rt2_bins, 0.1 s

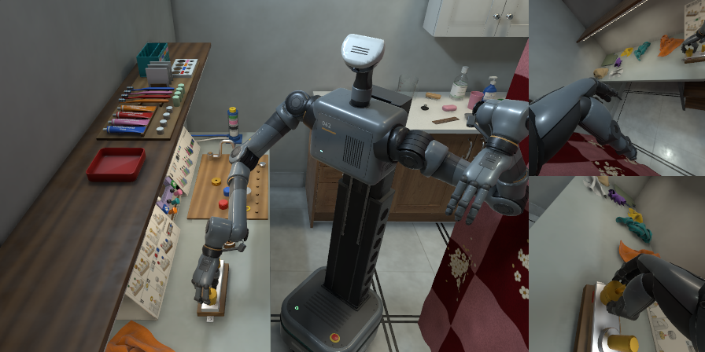R 669 -90 83, 0 0 -100, 95 31 0, 36, tips 15 22 123, 26 75 125, 6 74 125, -14 43 56. L 266 440 545, 0 0 -100, -100 0 0, 96, tips 17 13 122, 29 -106 123, 6 -107 125, -18 -107 121. Base. Camera 1124 594 1158, -58 -56 -60, -69 72 0

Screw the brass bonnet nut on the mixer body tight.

0 128 128 128 128 128 104 197 129 128 128 128 128 128 128 128 128 128 128 128 128 128 128 128 128 128 0 128 128 128 128 128 128 128 128 128 128 128 128 128 128 128
